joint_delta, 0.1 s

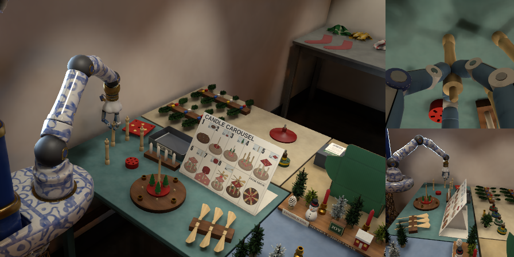R joints -26 44 -2 82 1 53 63, 553 228 852, 0 -1 -100, 78 -62 1, 7, tips 0 -8 145, 10 5 145, -13 8 146. Torso joints 492. Base. Camera -660 -1124 1937, 70 50 -51, 62 -78 9

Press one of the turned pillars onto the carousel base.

R501487500504500509498536t500531475i461478458m541476458
